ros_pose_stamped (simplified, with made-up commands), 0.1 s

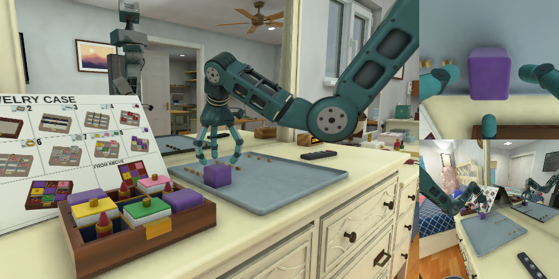R 497 183 85, 0 1 -100, -87 49 1, 74, tips 0 -45 153, 39 23 152, -39 22 152. Base. Camera -12 586 238, 79 -59 -15, -60 -80 -2
pose: {position: {x: 0.4972, y: 0.1826, z: 0.0847}, orientation: {x: -0.507, y: 0.862, z: 0.004, w: 0.000}}
gripper: {position: 0.0736}
thumb: {thumb_x: 0.0000, thumb_y: -0.0454, thumb_z: 0.1528}
index: {index_x: 0.0391, index_y: 0.0226, index_z: 0.1525}
middle: {middle_x: -0.0388, middle_y: 0.0224, middle_z: 0.1522}
base: {forward: 0.0000, left: 0.0000, turn_left: 0.000}

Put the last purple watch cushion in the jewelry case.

pose: {position: {x: 0.4973, y: 0.1816, z: 0.0726}, orientation: {x: -0.507, y: 0.862, z: 0.000, w: -0.001}}
gripper: {position: 0.0741}
index: {index_x: 0.0393, index_y: 0.0229, index_z: 0.1525}
middle: {middle_x: -0.0392, middle_y: 0.0225, middle_z: 0.1522}
base: {forward: 0.0001, left: 0.0000, turn_left: 0.000}
